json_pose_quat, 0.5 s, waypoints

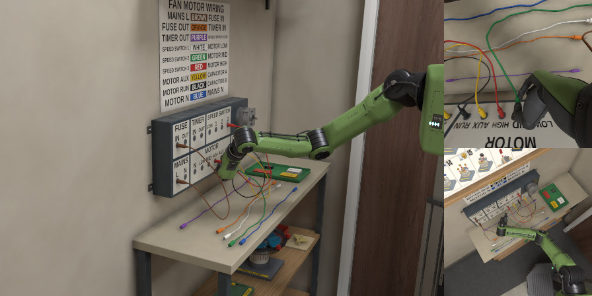R 427 -649 159, -15 -97 -17, 20 14 -97, 0, tips 18 36 106, 20 57 108, 7 45 63, -10 44 55. Base. Camera 1308 675 647, -54 -80 -25, -83 55 2
{"arm": {"position": [0.427, -0.649, 0.159], "rotation": [0.008, 0.128, 0.755, -0.643], "gripper": 0.000, "thumb": [0.018, 0.036, 0.106], "index": [0.020, 0.057, 0.108], "middle": [0.007, 0.045, 0.063], "ring": [-0.010, 0.044, 0.055]}, "base": [0.000, 0.000, 0.000]}

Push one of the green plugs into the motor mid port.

{"arm": {"position": [0.431, -0.658, 0.159], "rotation": [0.013, 0.126, 0.754, -0.644], "thumb": [0.019, 0.039, 0.104], "index": [0.019, 0.054, 0.106], "ring": [-0.010, 0.044, 0.056]}, "base": [0.000, 0.000, 0.001]}
